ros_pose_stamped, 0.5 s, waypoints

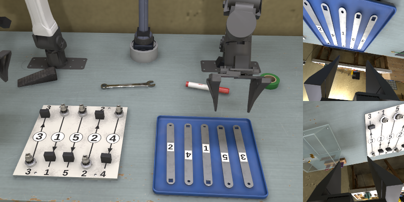R 369 -353 991, 26 0 -97, 2 100 1, 75. L 409 238 946, 64 -1 -77, 3 100 1, 75. Camera 992 74 1468, -75 -4 -66, -4 100 -1
right_pose: {position: {x: 0.3686, y: -0.3526, z: 0.9907}, orientation: {x: 0.011, y: 0.991, z: 0.002, w: 0.130}}
right_gripper: {position: 0.0750}
left_pose: {position: {x: 0.4089, y: 0.2379, z: 0.9458}, orientation: {x: 0.016, y: 0.941, z: 0.000, w: 0.339}}
left_gripper: {position: 0.0745}

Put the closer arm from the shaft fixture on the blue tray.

finished: true
